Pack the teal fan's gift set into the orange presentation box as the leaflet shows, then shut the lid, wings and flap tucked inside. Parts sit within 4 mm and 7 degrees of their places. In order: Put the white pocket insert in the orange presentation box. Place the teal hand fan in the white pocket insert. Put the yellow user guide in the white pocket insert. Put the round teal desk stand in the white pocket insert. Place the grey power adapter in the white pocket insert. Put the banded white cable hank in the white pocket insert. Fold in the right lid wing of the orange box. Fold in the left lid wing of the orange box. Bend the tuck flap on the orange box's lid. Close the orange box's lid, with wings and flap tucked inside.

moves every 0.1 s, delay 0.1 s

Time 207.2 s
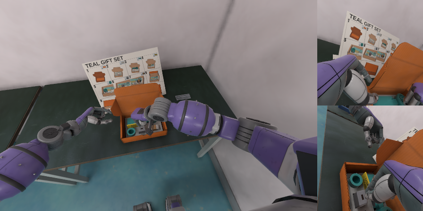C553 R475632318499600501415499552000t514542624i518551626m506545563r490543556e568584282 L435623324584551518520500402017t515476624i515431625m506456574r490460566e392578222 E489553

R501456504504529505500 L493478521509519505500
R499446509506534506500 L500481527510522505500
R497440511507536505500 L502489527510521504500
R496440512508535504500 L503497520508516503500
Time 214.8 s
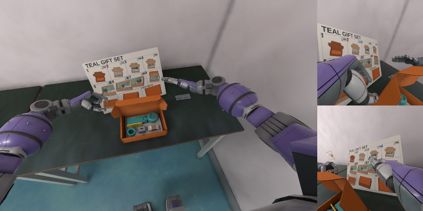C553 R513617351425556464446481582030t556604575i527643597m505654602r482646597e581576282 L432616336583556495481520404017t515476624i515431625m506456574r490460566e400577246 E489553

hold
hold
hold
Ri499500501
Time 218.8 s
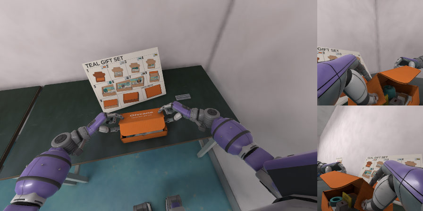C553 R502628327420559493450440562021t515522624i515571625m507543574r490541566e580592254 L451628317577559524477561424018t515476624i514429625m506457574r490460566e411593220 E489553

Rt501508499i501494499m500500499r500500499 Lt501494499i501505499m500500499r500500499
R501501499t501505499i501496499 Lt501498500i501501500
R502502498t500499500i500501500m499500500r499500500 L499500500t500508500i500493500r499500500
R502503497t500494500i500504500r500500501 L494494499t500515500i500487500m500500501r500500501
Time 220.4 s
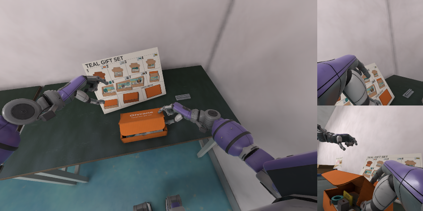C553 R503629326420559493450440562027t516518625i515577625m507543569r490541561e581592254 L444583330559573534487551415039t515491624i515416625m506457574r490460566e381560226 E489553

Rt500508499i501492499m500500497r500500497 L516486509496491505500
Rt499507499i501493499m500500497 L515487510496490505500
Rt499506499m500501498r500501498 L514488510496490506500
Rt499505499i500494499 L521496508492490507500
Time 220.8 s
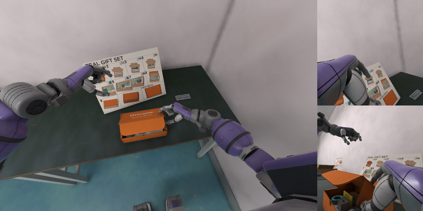C553 R503629326420559493450440562027t516518625i515578625m507544566r490541558e581592254 L450577334549579536494545411039t515491624i515416625m506457574r490460566e386567232 E489553

Rt499506499i500493500r499501500 L536513505484488510500
Rt499507499i501492500 L544530499479488512500
Rt499508499i501491500 L544540491477489511500
Ri501492499m500500499r500501499 L537547484478491509500
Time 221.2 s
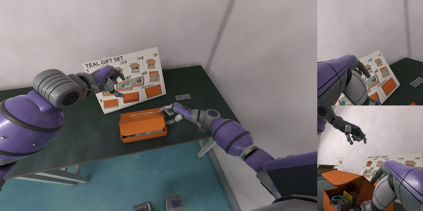C553 R503629326420559493450440562024t515521624i515576626m507544565r489542558e580592254 L465588333532593520504520402039t515491624i515416625m506457574r490460566e401577249 E489553

Rt501505499 L529550479481492507500
Rt501501500i500496499m500500501r501500500 L524550475483493505500
Rt501499500i500497499m500500502r500499502 L520547473486493504500
Ri500498500m500500503r500499503 L515539476490495503500
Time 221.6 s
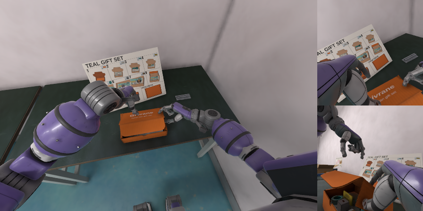C553 R503629327420559493450440562021t514524624i515575625m507544566r490542558e581592254 L475608322524597500515497401039t515491624i515416625m506457574r490460566e412585251 E489553

Rt501498500i500498500m500499503r500499504 L510529482493497502500
Rt501498500i500498500m500499504 L505518489496498501500
Ri500498500r500499503 L502508495498499501500
Rt501498501m500500503
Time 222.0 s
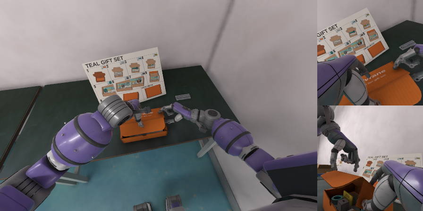C553 R503629327420559492450440562023t514522624i515576625m506543570r490541562e581592254 L478616317522597495518490402039t515491624i515416625m506457574r490460566e416588248 E489553

Ri500499500r500500502 L500500500
Rm500500502
Rr500500501 L500503500
Rt500498500i500500499r500500501 L500509499e498500498
Rt500496500i500501500m500500502r500499502 L500514499e497501496
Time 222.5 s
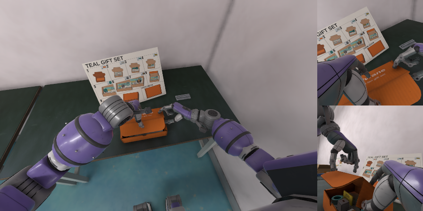C553 R503629326420559492450440562024t515521625i515577625m506543572r490541564e581592254 L478617317522597494518490402039t515491624i515416625m506457574r490460566e415588248 E489553

Rt500495500i500502500 L500516499
R504498501t501495500 L500516500501500500500
R513493502 L499515503503500501500
R522489504 L498515507505500501500
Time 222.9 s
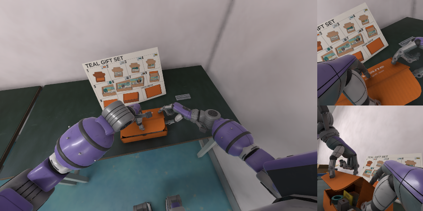C553 R504629327420559492450440562030t515515625i515578625m506543574r490540566e582592254 L478623317522598495518491402040t515491624i515416625m506457574r490460566e415589246 E489553

R529488506 L498514510505500501500
R536487507t500501500 L498513511505500501500
R543485508e521485502 L498512508506500501500t500495500i500503500
R542486508e520485503 L499512502509500501500t500489501i500508500m500500498r500500498
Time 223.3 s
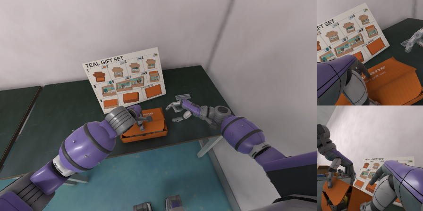C553 R517623329420559493450440562031t515515624i515579625m506543574r490540566e589587253 L477628321520598501518498402046t515497624i515416625m506457574r490460566e416590244 E489553

R536488508e515488504 L500514497513500502500m500500497r500500497
R523494505e508493502 L500514494515500503500t500486501i500507500m500500497
R511496503 L500513494514500503500t501486500i501507500m500500497r500500497
L500510496510499502500t501486499i501508499m500500497r500500497
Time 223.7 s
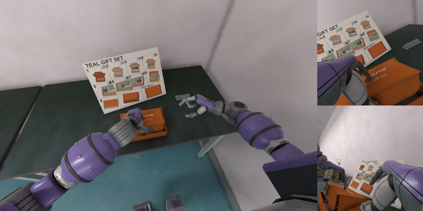C553 R530619331420559493450440562030t515515624i515579625m506543574r490540566e593583254 L477632320517597519517516403042t515495625i515419626m506456571r490460563e416593236 E489553

Li501508499m500500497
L500504500t500490500i500506500m500500497r500500497
Lt500494500i500505500m500500497
Lt500496500i500503500m500500497r500499498
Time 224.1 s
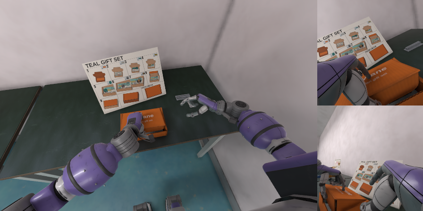C553 R530619331420559493450440562030t515515625i515579625m506543574r490540566e594583254 L477634319516595525518522404040t515492624i515419625m506456568r490460560e416594233 E489553

L500502500498500500500t500498500i500501500m500500499
L500500500494500501500t500499500i500501500m500500501r500500501
L500498499490500501500t500499500i500501500m500500502
L500496500487499501500t500498500i500501500
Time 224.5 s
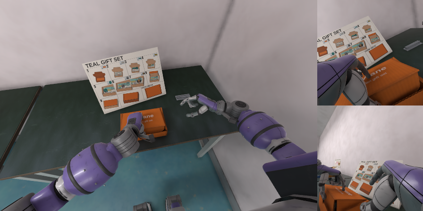C553 R530619331420559492450440562030t515515625i515579625m506543574r490540566e594583254 L477634318515597521517518403045t515497624i515416625m506456567r490459559e416593236 E489553

L501496499485499500500t500499500i500499500
L501496498485500500500t500501500e503494521
L501496498484500500500t500505500i500494500m500500502r500500502
L500496500482500499500t500507500i500492500m500500504r500500504
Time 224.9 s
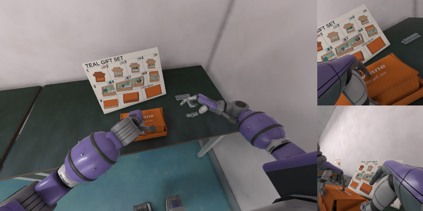C553 R530619331420559492450440562030t515515625i515579625m506543574r490540566e594583254 L478632317515599502518499402047t515496624i516411625m506456568r490459560e418591243 E489553

L500497500482500497500t500504500i500493500m500500505r500500505
L500500500487500498500i499494500m500500504
L500505499493500499500m500500503r500500502
L500508498496500499500r500500501
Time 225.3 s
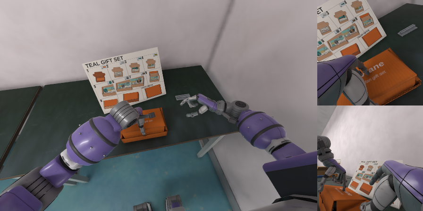C553 R530619331420559492450440562030t515515625i515579625m506543574r490540566e593583254 L478631316517597482518479404056t515501624i515404625m506457573r490460565e420590249 E489553

L500508499i500499499
L500508499r500500501
L500508499499500500500i500501499
L500508498i500501500
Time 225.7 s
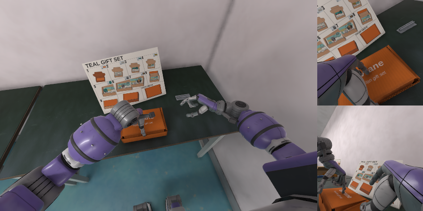C553 R530619331420559492450440562030t515515624i515579625m506543574r490540566e594583254 L478633316518596480518477404056t515501624i515403625m506457574r490460566e420590248 E489553

L500508498i500502501
Li500503501
Li500504501
Li500505501
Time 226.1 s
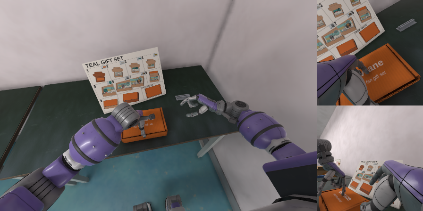C553 R530619331420559492450440562030t515515625i515579625m506543574r490540566e594583254 L478635315518596480517477404056t515501624i515402625m506457574r490460566e420590248 E489553

Li499506501
hold
L500493499i499506501
L499483499i500506501
L494473498i501501500
L486471494i501498499e485491502
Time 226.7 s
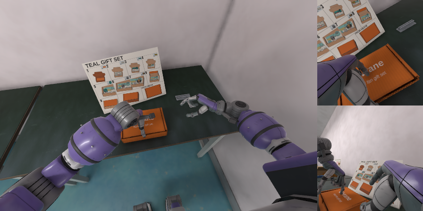C553 R530619331420559492450440562030t515515625i515579625m506543574r490540566e594583254 L478630315518596480517477404053t515501624i514409626m506457574r490460566e419590248 E489553

L472473488e473488492
L459476482i500498500e463486482
L453478478
L452479477
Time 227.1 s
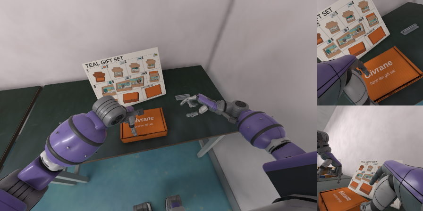C553 R530619331420559492450440562030t515516625i515579625m506543574r490540566e593583254 L465620309518596480518477404054t515501624i515406625m506457574r490460566e406584242 E489553

L461483482
L472488487
L486494494
L495498498
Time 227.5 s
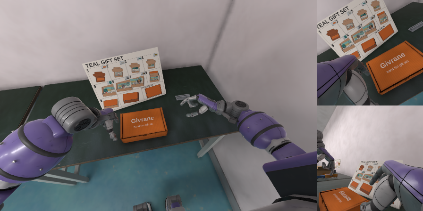C553 R530619331420559493450440562030t515516625i515579625m506543574r490540566e594583254 L451613302518596480518477404054t515501624i515406626m506457574r490460566e396578234 E489553

hold
hold
hold
hold
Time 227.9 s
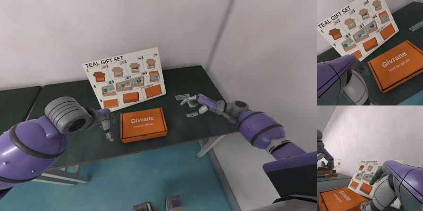C553 R530619331420559492450440562030t515516625i515579625m506543574r490540566e594583254 L450613302518596480518476404054t515501624i515406626m506457574r490460566e395578234 E489553

hold
hold
hold
hold
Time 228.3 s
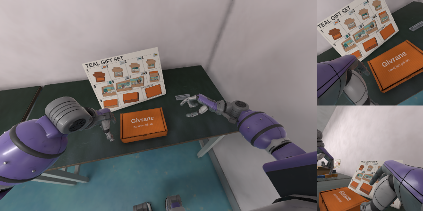C553 R530619331420559492450440562030t515516625i515579625m506543574r490540566e594583254 L450613302518596479518476404054t515501624i515406626m506457574r490460566e395578234 E489553

done
